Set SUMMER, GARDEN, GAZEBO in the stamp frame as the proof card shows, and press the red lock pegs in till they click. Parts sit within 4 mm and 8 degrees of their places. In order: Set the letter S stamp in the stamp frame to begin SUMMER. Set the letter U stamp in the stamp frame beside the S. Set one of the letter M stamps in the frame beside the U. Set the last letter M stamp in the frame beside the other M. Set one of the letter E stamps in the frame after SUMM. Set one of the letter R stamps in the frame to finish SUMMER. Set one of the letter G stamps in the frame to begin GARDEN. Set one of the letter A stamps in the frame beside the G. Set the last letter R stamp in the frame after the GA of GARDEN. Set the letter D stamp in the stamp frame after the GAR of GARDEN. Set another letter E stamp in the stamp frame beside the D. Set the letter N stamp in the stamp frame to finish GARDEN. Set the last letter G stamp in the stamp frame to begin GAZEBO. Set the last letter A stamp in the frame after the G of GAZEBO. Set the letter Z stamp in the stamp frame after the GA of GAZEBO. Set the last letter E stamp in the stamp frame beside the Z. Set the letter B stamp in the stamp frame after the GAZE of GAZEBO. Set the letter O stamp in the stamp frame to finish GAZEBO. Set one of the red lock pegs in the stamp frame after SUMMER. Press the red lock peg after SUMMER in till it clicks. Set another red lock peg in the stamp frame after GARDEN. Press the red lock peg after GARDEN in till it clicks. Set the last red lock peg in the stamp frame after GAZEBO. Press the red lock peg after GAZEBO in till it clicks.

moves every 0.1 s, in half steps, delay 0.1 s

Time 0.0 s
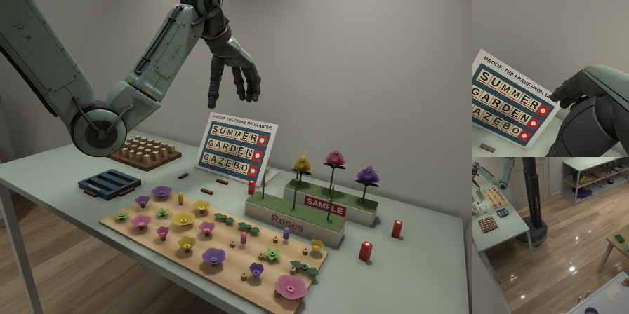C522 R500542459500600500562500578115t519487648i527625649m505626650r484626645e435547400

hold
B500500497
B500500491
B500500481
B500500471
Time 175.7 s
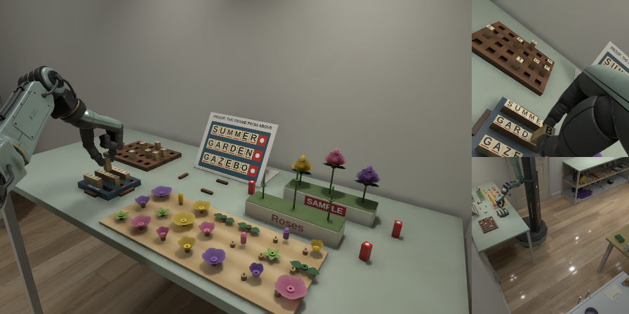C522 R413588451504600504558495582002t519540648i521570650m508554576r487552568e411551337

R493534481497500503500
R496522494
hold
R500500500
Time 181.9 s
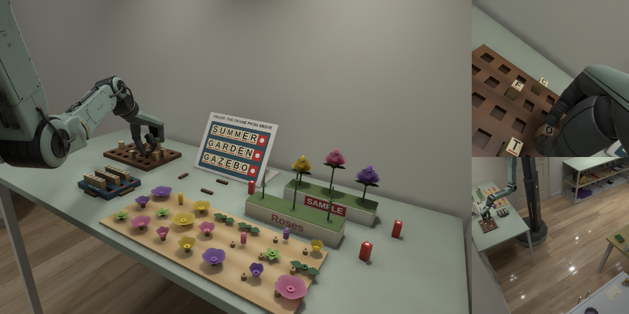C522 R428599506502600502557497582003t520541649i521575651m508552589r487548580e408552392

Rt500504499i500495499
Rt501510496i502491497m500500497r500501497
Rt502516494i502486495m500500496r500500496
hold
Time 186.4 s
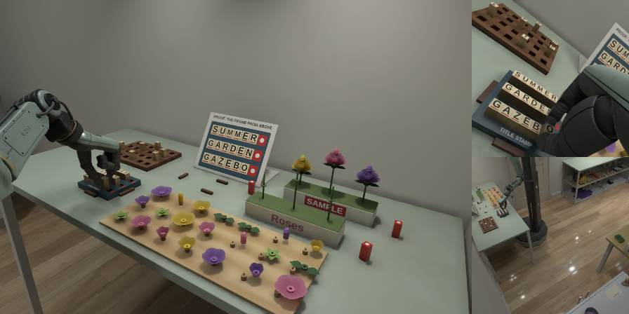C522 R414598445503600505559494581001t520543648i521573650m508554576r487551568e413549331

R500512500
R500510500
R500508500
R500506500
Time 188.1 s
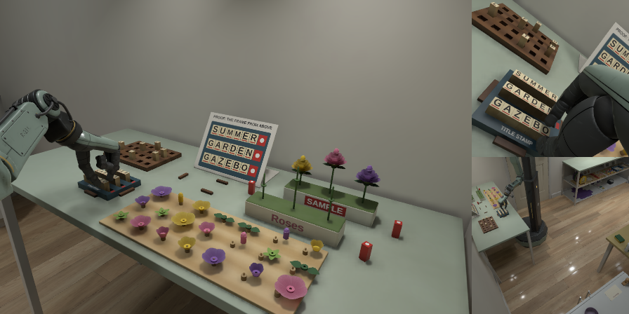C522 R413596445503600505559494580008t519539648i521577650m508554576r487551568e413549331

R541474506499530506500m500499506r500498508
R570478510500538504500m500497506r500499507
R594484511499546502500m500498505r500499505
R610490511499550497500r500500503
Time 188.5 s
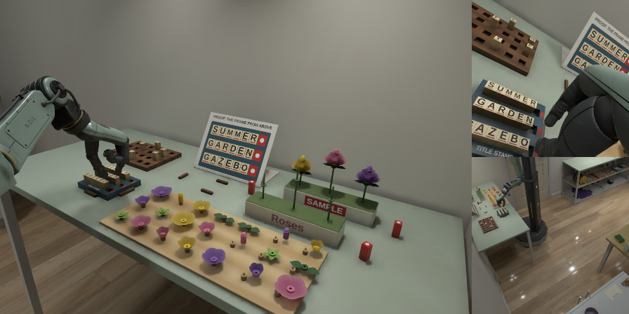C522 R425590446500600505576497564008t519537648i521576650m508551584r487548577e406551337

R618494513498548495500r500500502
R620496512498546495500m500501502
R621498510501546494500
R622500508501544494500
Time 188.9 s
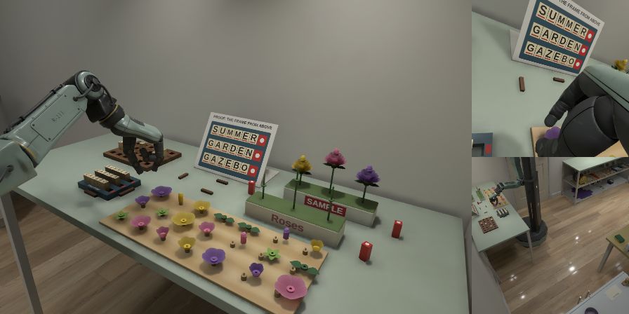C522 R450589449503600504594496533008t519537648i521576650m508551588r487548580e403555353

R623500506499542493500m499501502
R623502506498540495500
R623502506500538496500m500501501
R622504503502536496500
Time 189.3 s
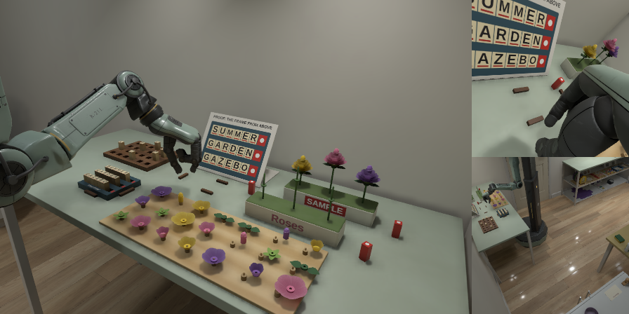C522 R477590450506600503600494503008t519537648i521576650m508552589r487548580e409556370

R620504503501536498500
R614504502499534497500
R603506501498530499500
R585510502500528500500
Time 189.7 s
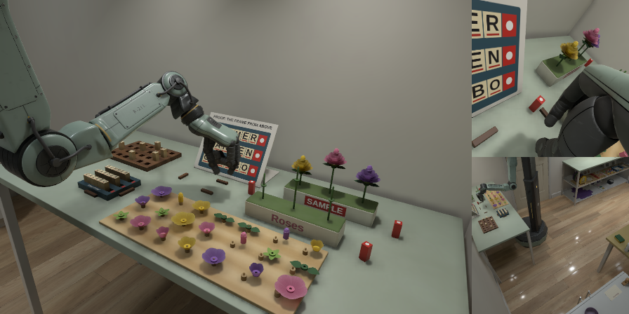C522 R500590450506600502598494480009t519537648i521576650m508552589r487548580e418554382

R570510501499526502500
R548512500498522504500
R530512503498516504500
R513508501498510504500
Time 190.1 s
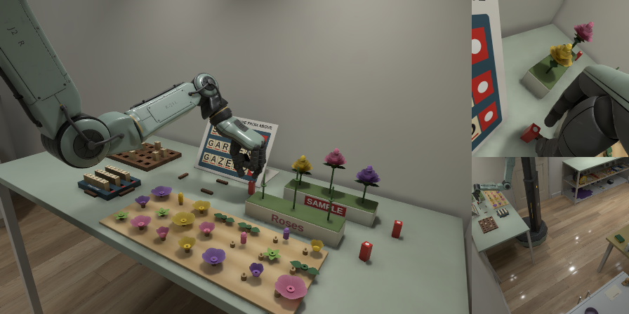C522 R515593450503600500592497461009t519537648i521576650m508552589r487548580e429549393

hold
hold
R501510503499504497500
R506518507499508497500
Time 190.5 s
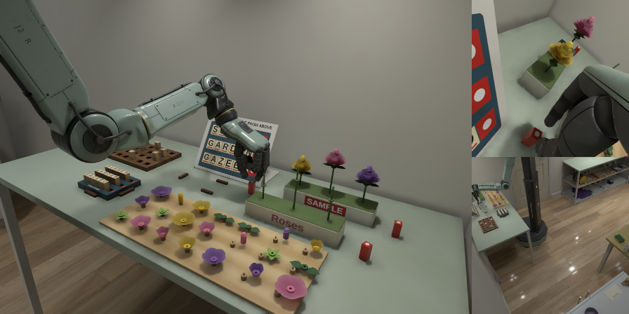C522 R517594451502600499590498457009t519537648i521576650m508552589r487548580e431548395

R505522509500506500500
R504522506
R502520501
R500512500
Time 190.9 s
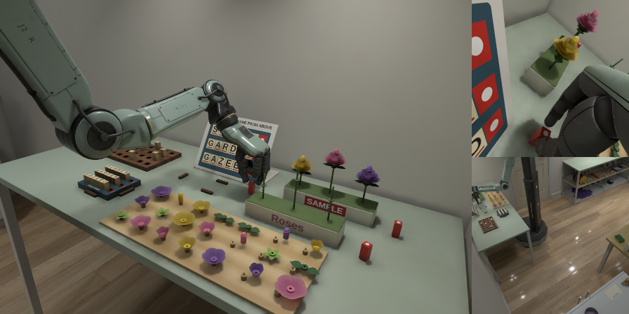C522 R518598452502600499588497453009t519537648i521576650m508552589r487548580e432547397

R498506499
hold
R500500500
hold
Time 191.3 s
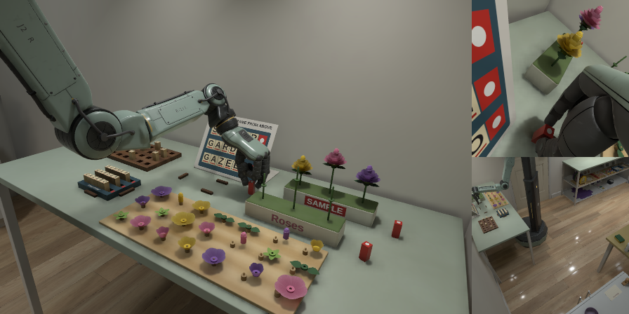C522 R518600452502600499588497453009t519537648i521576650m508552589r487548580e432547397

Rt500501500i500498500
Rt501504500i501495500
Ri501495500
Rt500504500i501494500
Rt500499500i500498500
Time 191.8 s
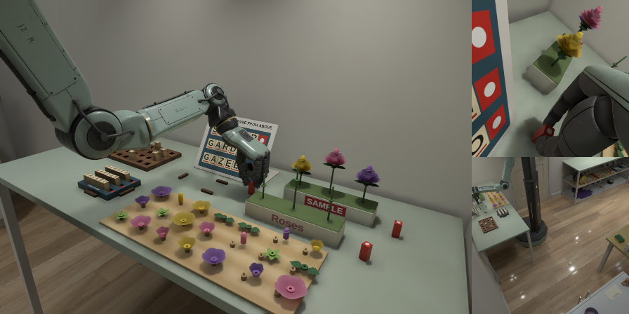C522 R518600452502600499588497453004t520539649i521572651m508552590r487548580e432547397

Rt501505499i501494498m500500499r500500499
Rt501511497i502489496m500499496r500500496
Rt501515495i502487495
Rm500500496r500500496
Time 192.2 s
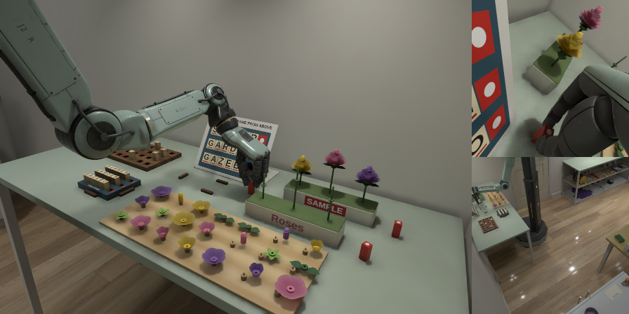C522 R518600452502600499588497453002t520540649i522570650m508552587r487548577e432547397

R500496500t502515496i502486496m500500496r500500497
R500490500t502514496m500500496r500500497
R500482500i502486495m500500496r500501497
R500478500
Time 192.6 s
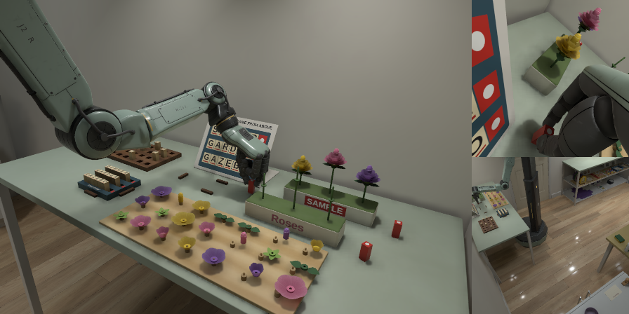C522 R518599452502600499588497453001t519541648i522570651m508552582r487548573e432547397

R500486500m500500496r500501497
hold
Rm500501497r500501497
hold
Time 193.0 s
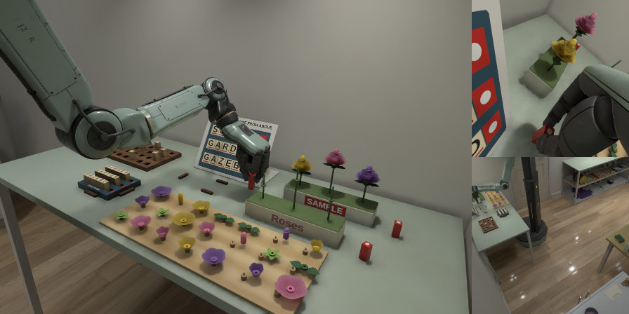C522 R518596452502600499588497453001t519541648i521570650m508552578r487550570e432547397

R498498499500498500500
R491494500501490498500m500501499r500501499
R479490503502480496500
R456488508502472496500
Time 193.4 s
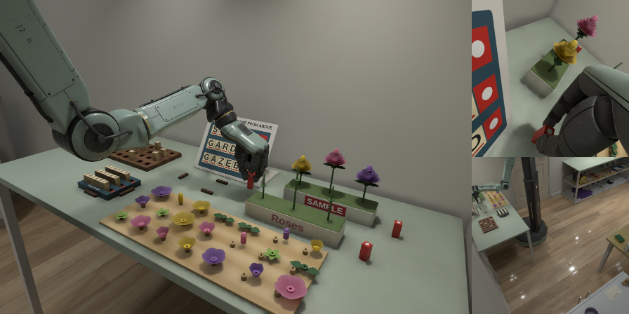C522 R516595452504600500592497460002t519541648i521570650m508554576r487551568e430549395

R432488515501464498500
R412490519500460500500
R398492521502458501500
R391494522501456503500
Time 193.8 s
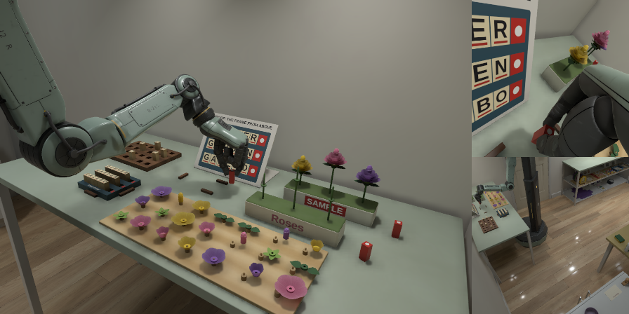C522 R501593456505600501599496485002t519541648i521570650m508554576r487551567e421552387

R389494521501456503500
R388494519503456503500
R387496516503456503500
R386496513503456503500
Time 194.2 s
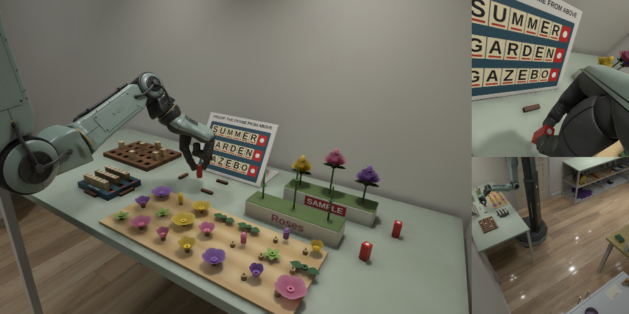C522 R473591460503600503597496522002t519541648i521570650m508554576r487551567e408556371

R386496509503454503500
R387498505500454504500
R390502500500454504500
R398504492501454503500
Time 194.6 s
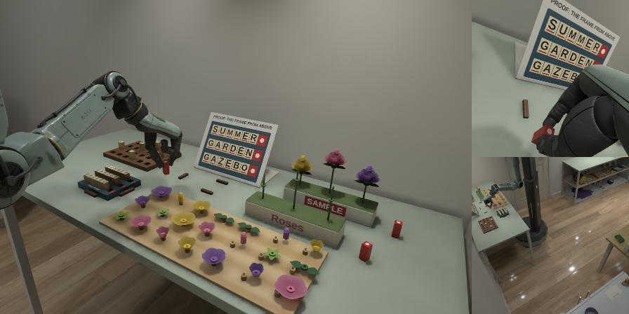C522 R451591462501600504587497550002t519541648i521570650m508554576r487551567e405555361

R410508485499458502500
R426512483497462501500
R443514485497466501500
R462514491498474499500
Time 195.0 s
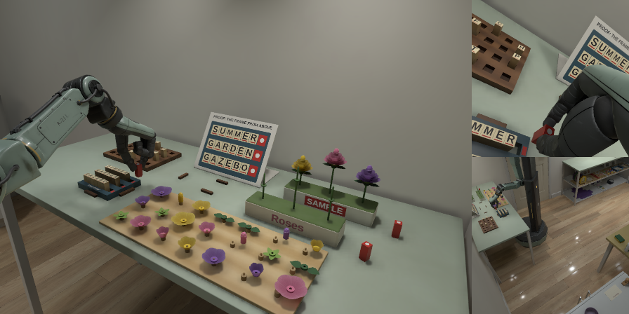C522 R431593458501600503565497576002t519541648i521570650m508554576r487551567e404554347

R480512495499482497500
R490508498
hold
R500500500499498502500
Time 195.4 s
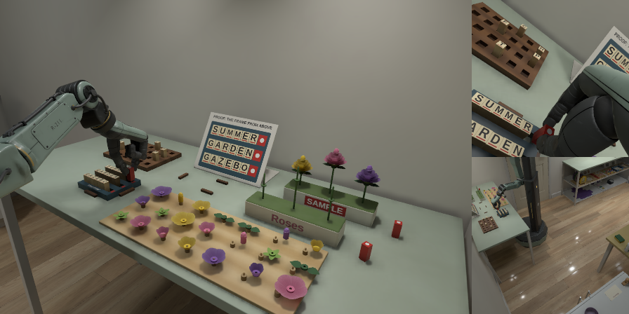C522 R428594457502600502558497581002t519541648i521570650m508554576r487551567e404553345

hold
R500500500500500500500
R500500500
hold
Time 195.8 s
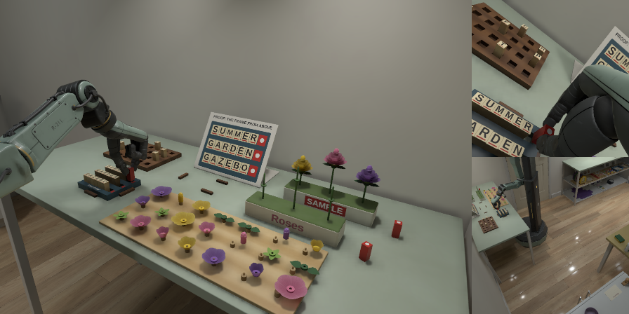C522 R428594457502600502558497581002t519541648i521570650m508554576r487551567e404553345

R497502503503502499500
R493504506
R492504507503502497500
R493504506503502497500
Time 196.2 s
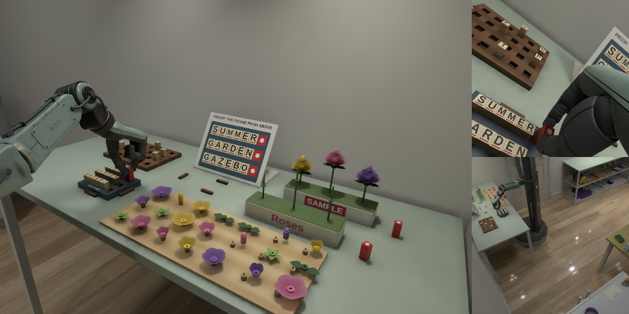C522 R427595458503600504559495581002t519541648i521570650m508554576r487551567e405553344

R497508503503502499500
R500512500
R501512498
R500512500
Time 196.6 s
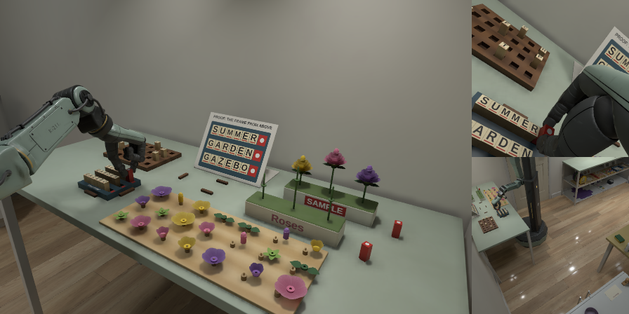C522 R427597459503600505560494580002t519541648i521570650m508554576r487551567e405553344

R500510500
R500510500
R502512501
R502510501
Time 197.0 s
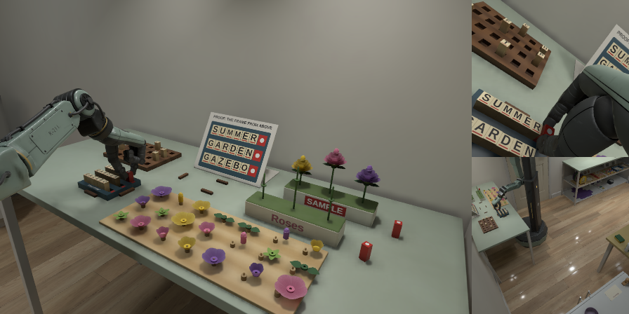C522 R427599459503600505560494580002t519541648i521570650m508554576r487551567e405553344

hold
Rt503514496i502487496
hold
hold
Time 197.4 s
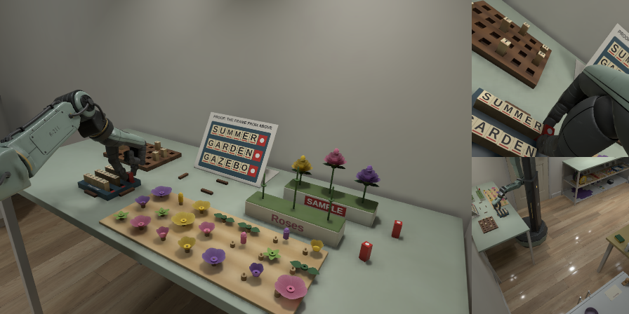C522 R427599459503600505560494580002t519541648i521570650m508554576r487551567e405553344

R500500500
hold
hold
hold
R500500500
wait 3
Rt502511497i501489497
Rt501504499i501496499
Rt500499500i500501500
hold
Rt500499500i500501500
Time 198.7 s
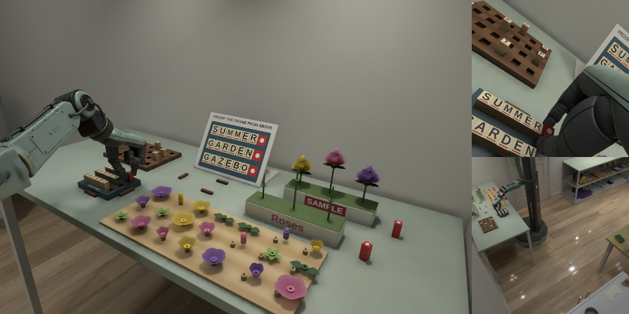C522 R427599459503600505560494580005t519539648i521572651m508554576r487551567e405553343

hold
Rt500497500i499503500
Rt500496500i499504500
Rt500497500m500500501r500500501
Rt501499500m500500502r500499503
Rm500500502
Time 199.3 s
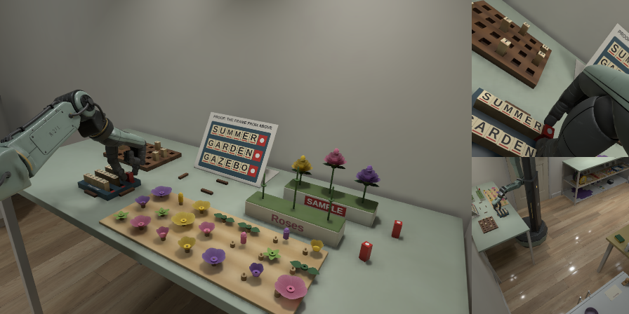C522 R427599459503600505560494580010t519536648i521576651m508554576r487551568e405553343

Rm500500502r500499502
Rm500500502
Rt500501500m500499502
hold
R500496500
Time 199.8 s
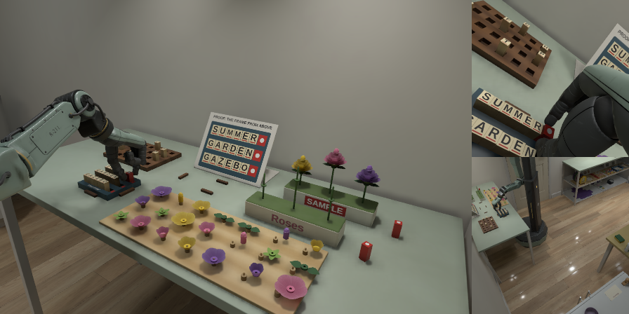C522 R427599459503600505560494580010t519536648i520577651m508553580r487550571e405553343

R500488500m500500503r500499503
R500480500m500498504r500499506
R501478498m500498505r500499506
R505480498497498503500m500499504r500499505
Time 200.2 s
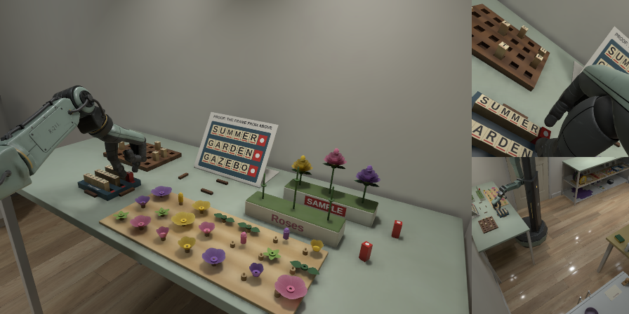C522 R427596459503600505560494580008t520537648i520577651m509551583r487549575e405553344

R509484495494496504500t500499500r500500503
Rm499500503r500500502
R503498499m499501502
Rm500501502r500500501
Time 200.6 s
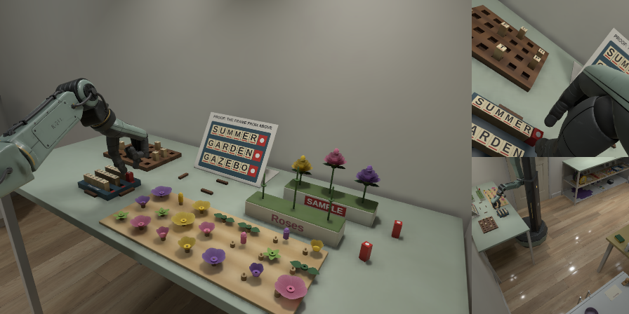C522 R428593458501600503558497581009t519536648i521577651m508551587r487548579e404553345

Rm500501502
R501500503m500501502
R507498510
R511496518
R511496523
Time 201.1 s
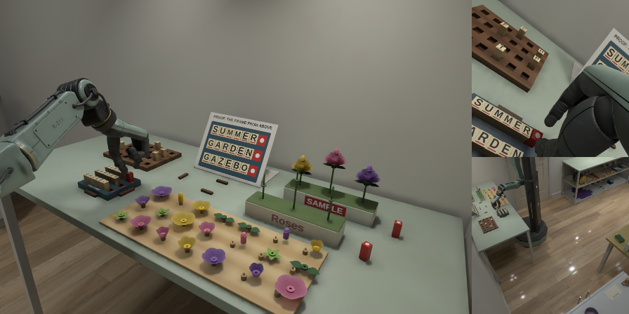C522 R429593459502600503558497581010t519536648i521577651m508552590r487548580e404554348

R511496523
R507502514
R501510503
R501512498
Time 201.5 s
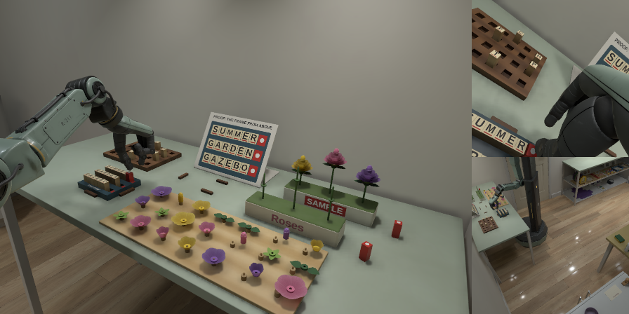C522 R431593463501600502558497581010t519536648i521577651m508552590r487548580e404554351

R501512498
R500514500
R498518499
R499520497t500499501
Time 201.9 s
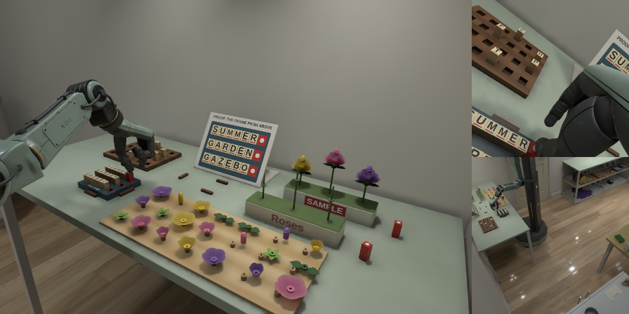C522 R431595463501600503558497581009t520537648i521577651m508552590r487548580e404554351

R501524498
Rt500499501
R501520498498500499500
hold
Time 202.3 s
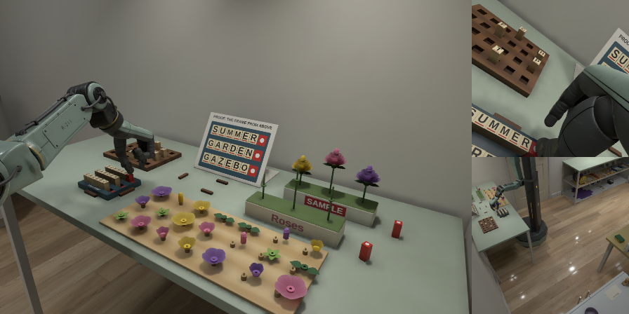C522 R431596463501600503558497581008t519537648i521577651m508552590r487548580e404554351

Rt501498501
R500516500
R501506498t502497502
R501496498
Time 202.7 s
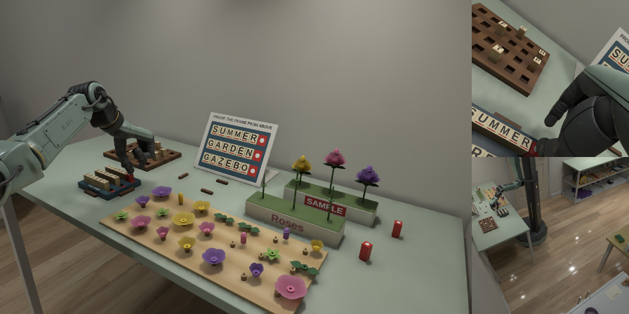C522 R431596463501600502558498581008t518537648i521577651m508552590r487548580e404554351

R500484500
R501476498501502498500
R518478491500514504500t500501499
R540484481500528509500
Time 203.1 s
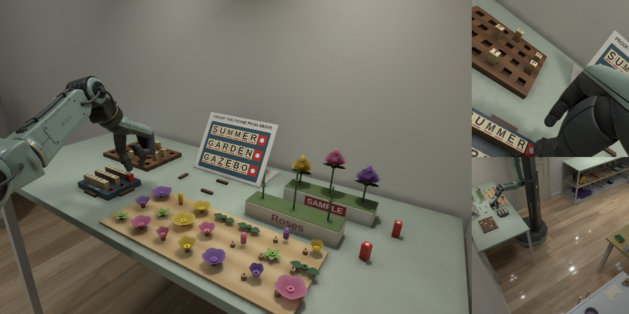C522 R432592462500600502562499579011t520535650i521577651m508552590r487548580e404555352

R567490469498538508500
R587492459498542504500
R599492449497544501500
R604494442496544498500
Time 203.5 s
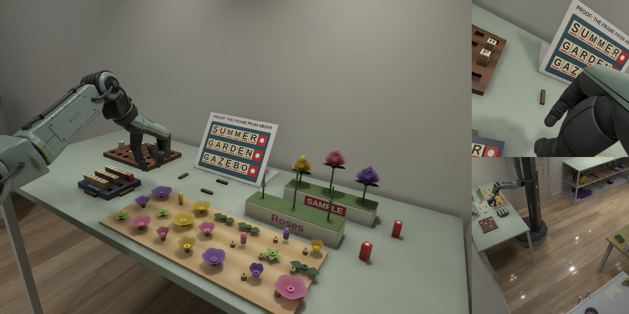C522 R450590453496600502583502556010t520536649i521577651m508552590r487548580e402555353

R607496441495544497500
R607500441495544497500
R605500440495544496500
R604498438496544494500
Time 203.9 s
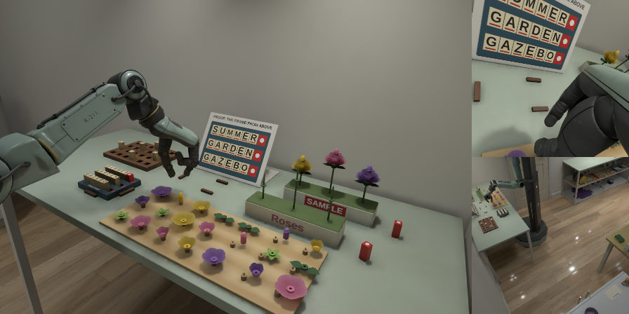C522 R473589440497600501596503526010t520535649i521577651m508552590r487548580e401555359

R603498435496542494500
R605498436496540494500
R603498435498540495500
R603498435498540495500t499501500
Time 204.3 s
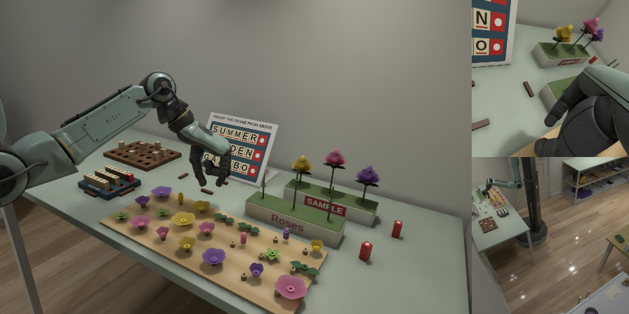C522 R496589426499600500600501495010t520535649i521577651m508552590r487548580e406556366

R603498435498538495500
R604498433498536495500
R602498432498536495500
R602496432500536496500
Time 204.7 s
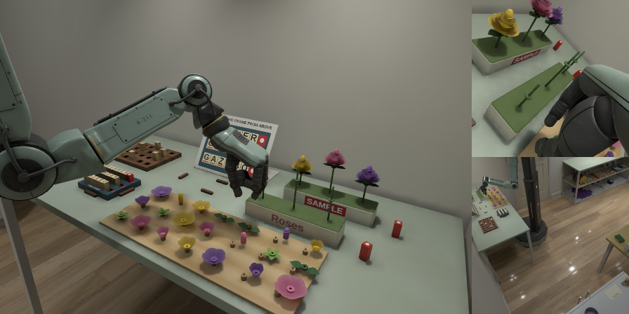C522 R515589413501600500596499471009t519536649i521577651m508552590r487548580e414555371

R604496433500534496500
R603498435500534496500
R603498435501534494500
R603498435501534494500
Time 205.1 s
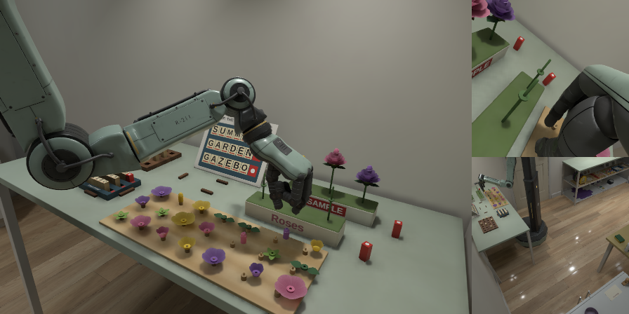C522 R538588399503600501585498447009t519536649i521577651m508552590r487548580e429553377

R604502438502534496500
R604504442501534498500
R595508456501532498500
R581512472500528500500
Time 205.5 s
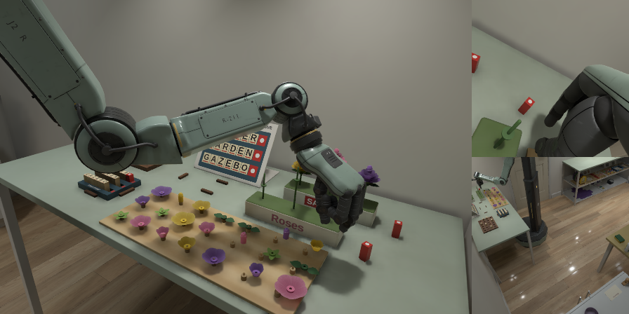C522 R560589386504600501569498427009t519536649i521577651m508552590r487549580e449545380

R562514485497524501500
R545514492497522501500
R529514500497516503500
R514512502497512503500
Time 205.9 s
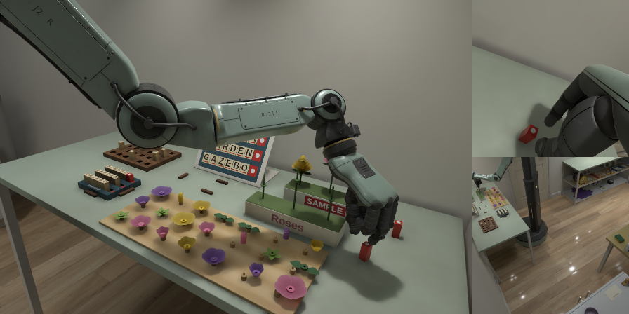C522 R572593382502600500554498416009t519536649i521577651m508552590r487549580e466535383

R505506503497508501500
hold
hold
hold
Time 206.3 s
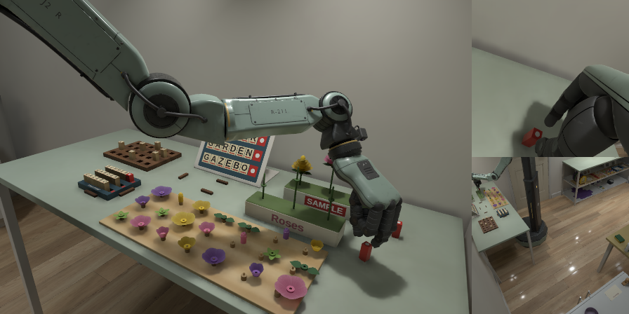C522 R574594383501600498550498414009t519536649i521577651m508552590r487548580e471530385

R504506502500496500500
R506510501500492500500
R506512501
R505516503500498500500
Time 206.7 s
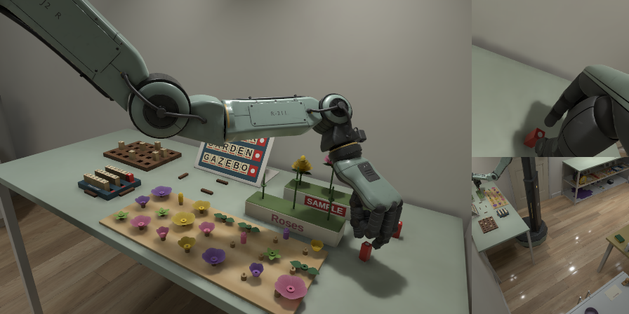C522 R575595383501600498553498415009t519536649i521577651m508552590r487548580e471531385

R504518502
R502518501
R500514500
R500510500
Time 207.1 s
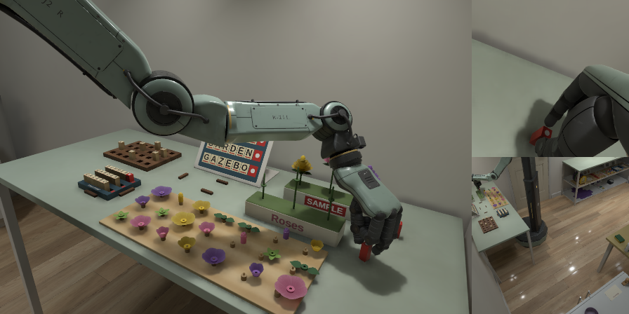C522 R575600383501600498554498416009t519536649i521577651m508552590r487548580e472529385

hold
R500502500
hold
hold
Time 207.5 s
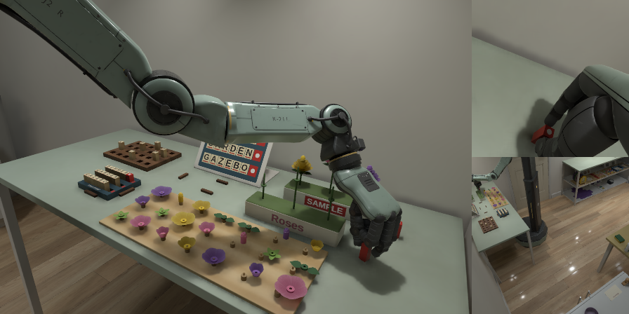C522 R575600383501600498554497416009t519536649i521577651m508552590r487548580e473529385

Rt500503500i500496500
Rt500506500i501493500
Ri501492500
Rt500505499i501495499
Rt501506498i501493497m500500499r500500499
